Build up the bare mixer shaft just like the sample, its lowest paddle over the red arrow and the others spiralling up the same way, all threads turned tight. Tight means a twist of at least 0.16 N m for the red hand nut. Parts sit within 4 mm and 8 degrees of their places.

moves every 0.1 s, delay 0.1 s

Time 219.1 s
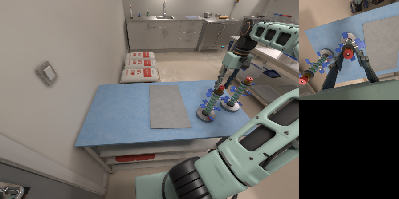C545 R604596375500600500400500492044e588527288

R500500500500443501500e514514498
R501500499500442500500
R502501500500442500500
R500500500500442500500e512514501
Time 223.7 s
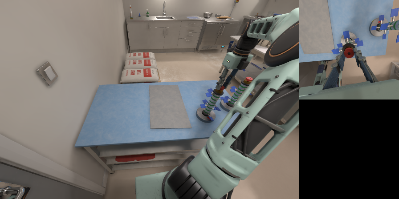C545 R605597375500600499599500515033e570518296

R499501501500524500500
R499501501501512500500
hold
hold
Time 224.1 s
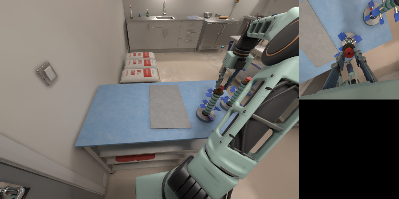C545 R605597375500600500599500483033e569517296

R499501502500500500511
hold
hold
hold
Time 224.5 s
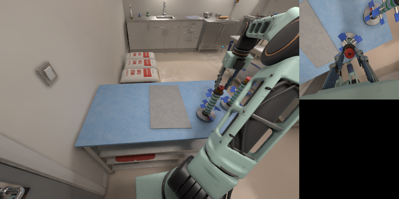C545 R604597376500600500599500483044e569517296

R501500499500498500500
R500500500500492500500
R500500500500482500500
R500500500500467500500
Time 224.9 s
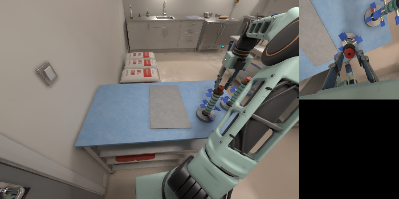C545 R604597376500600500600500492044e569517296

R500500500500453500500
R500500500500447500500e511505495
R499500500500443500500
R500500500500442500500
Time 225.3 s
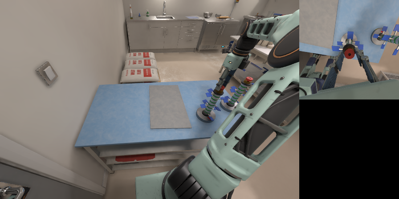C545 R604597376500600500580500559044e572518295

R499500500499443501500e513506496
R500500499499442500500
R501500499500442500500
R499500499500442501500e513507495
